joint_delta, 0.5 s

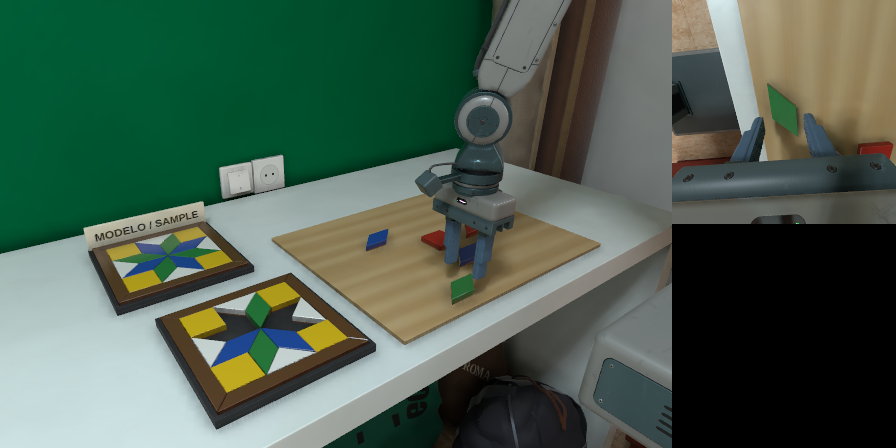R joints -3 33 13 131 -23 18 -53, 418 96 61, 0 0 -100, 100 -1 0, 45. Torso joints 480. Base. Camera 14 617 418, 75 -52 -42, -57 -82 0

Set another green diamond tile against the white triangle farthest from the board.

R473543466495482458519500 B500500500
